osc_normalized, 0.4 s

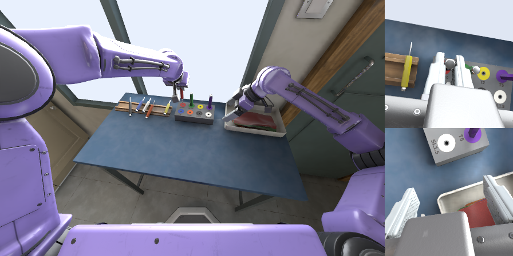R 545 -163 109, 23 44 -87, 94 -32 9, 93. L 653 53 159, 61 -10 -79, -17 -99 0, 14. Base. Head 0 52. Camera 125 0 517, 62 0 -79, 0 -100 0

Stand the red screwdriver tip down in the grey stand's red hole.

[0.000, 0.000, 0.000, 0.000, 0.000, 0.000, -0.97, -0.003, -0.004, -0.025, 0.000, 0.000, 0.000, 1.00, 0.000, 0.000, 0.000, 0.000, 0.000]
